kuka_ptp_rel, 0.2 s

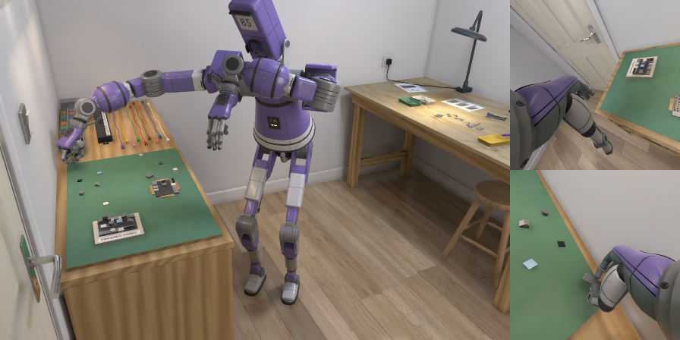R joints 85 83 -64 52 107 -45 -24, 466 -689 34, 0 -1 -100, 97 -26 0, 3, tips 18 33 106, 18 60 108, 7 43 65, -10 41 57. L joints 132 16 -78 99 66 -98 79, 532 -39 250, 0 0 -100, -100 0 0, 96, tips 15 12 123, 21 -106 124, 4 -106 125, -13 -107 122. Torso joints 364. Base. Camera 1662 457 766, -84 -28 -46, -31 95 0

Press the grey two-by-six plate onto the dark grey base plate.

R: PTP_REL {A1 -0.05, A2 0.18, A3 0.02, A4 0.28, A5 -0.03, A6 0.04, A7 0.16}
R: GRIP(0.1)
R: SET_middle({middle_x 0.0, middle_y 1.0, middle_z -1.5})
L: PTP_REL {A1 0.01, A2 0.06, A3 0.03, A4 0.10, A5 0.02, A6 -0.03, A7 0.04}
